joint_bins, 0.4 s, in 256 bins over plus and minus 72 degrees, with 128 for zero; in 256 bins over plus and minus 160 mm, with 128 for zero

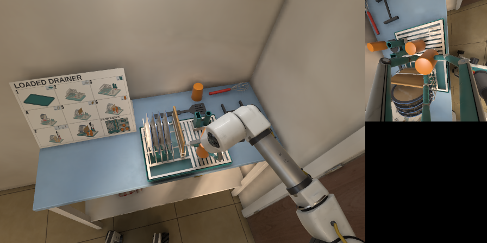R joints 135 83 -117 120 -90 82 62, 473 -339 153, 34 3 -94, -86 43 -30, 48, tips 0 -30 199, 26 15 199, -27 15 199. Torso joints 305. Base. Camera 100 -231 899, 54 -2 -84, 4 -100 5

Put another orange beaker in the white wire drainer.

125 128 127 126 128 126 126 48 128 128 128 128 128 128 128 128 128 128 128 128 128
